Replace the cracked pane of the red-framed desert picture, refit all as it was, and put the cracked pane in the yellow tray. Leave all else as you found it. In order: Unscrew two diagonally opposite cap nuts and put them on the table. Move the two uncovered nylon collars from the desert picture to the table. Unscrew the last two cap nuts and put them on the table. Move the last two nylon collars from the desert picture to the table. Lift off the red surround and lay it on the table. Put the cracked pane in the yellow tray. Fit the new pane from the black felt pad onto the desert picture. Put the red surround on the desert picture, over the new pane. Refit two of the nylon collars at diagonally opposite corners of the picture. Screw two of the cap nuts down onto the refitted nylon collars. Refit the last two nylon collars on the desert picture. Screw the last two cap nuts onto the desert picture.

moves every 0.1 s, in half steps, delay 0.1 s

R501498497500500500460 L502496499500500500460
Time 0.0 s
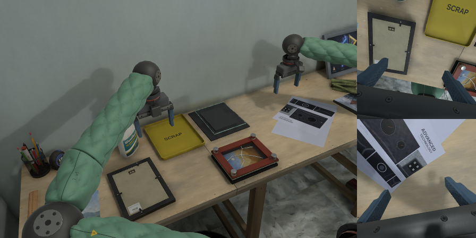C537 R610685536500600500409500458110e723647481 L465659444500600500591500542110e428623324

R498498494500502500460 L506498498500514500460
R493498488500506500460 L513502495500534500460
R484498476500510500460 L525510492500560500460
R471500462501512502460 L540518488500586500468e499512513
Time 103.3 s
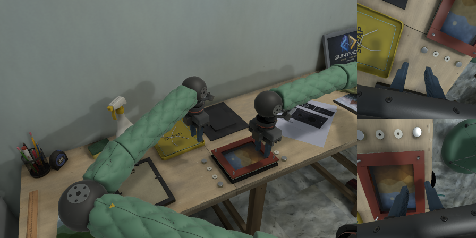C537 R563691444500600500559500419033e682644491 L502682454500600501556501417033e432637349

R574506565500472500500 L537542452500478500500
R568514561500472500500 L534548456500478500500
R553524545500472500500 L525548466497476499500
R533528528502474499500 L518544480497476499500
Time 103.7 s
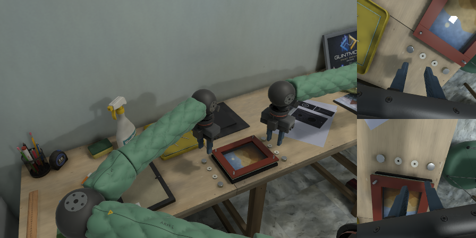C537 R576692456500600500573500431033e697646489 L509690446499600501568501427033e431640346

R517532515502472499500 L509542490500478500500
R506536504500472500500 L504538494500478500500
R502532499500476500500 L501530497500480500500e500514504
R501526497500482500500 L502526499500484500500e500512506
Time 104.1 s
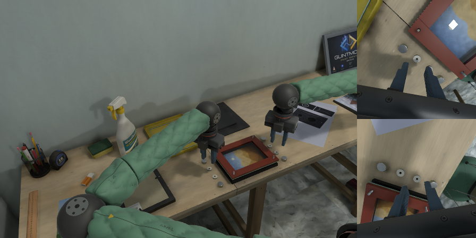C537 R581700460500600500585500447033e703651488 L511700443500600500579500439033e430644346

R501516497501490502500 L502518499e504506509
R503510497e498508501 L501510497e500508506
R504504498500500500500 L502502499
hold
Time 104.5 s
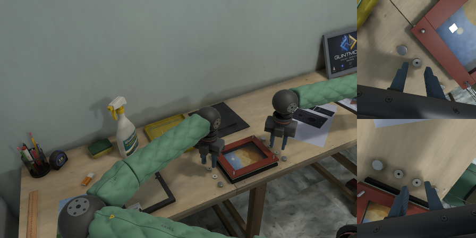C537 R581705460500600500589500455033e704654488 L511705443500600500583500445033e430645346

R501502497
hold
hold
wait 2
L503494501500498500500
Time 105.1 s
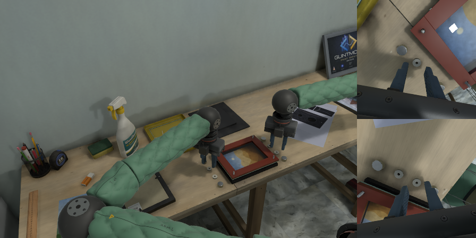C537 R581704460500600500589500455033e704652488 L511705443500600500583500445033e430645346

hold
L502496499
R499498498
hold
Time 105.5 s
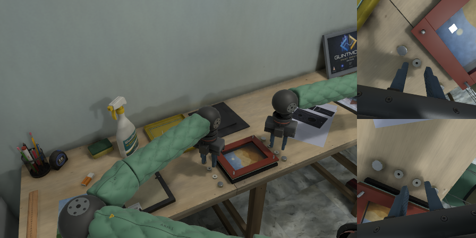C537 R581704460500600500589500455033e704652488 L511704443500600500584500446033e430645346

R501500497 L502500499
R503510497 L502510499
R503522497 L504522500
R501528497 L504528500
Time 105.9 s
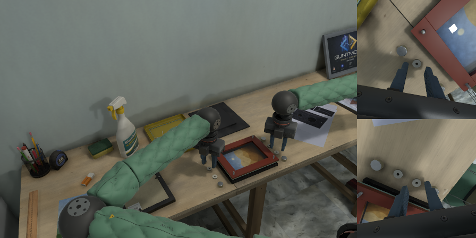C537 R581707459500600500589500455033e703654488 L511707443500600500584500446033e430647347

R500524500 L502526499
R502516499 L501518497
R502510499 L501510497
hold
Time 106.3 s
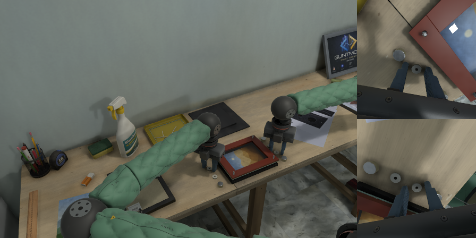C537 R581711460500600500589500455033e703656488 L511711443500600500584500446033e430649347

hold
R501496497500500500467 L502496499500500500467
hold
hold
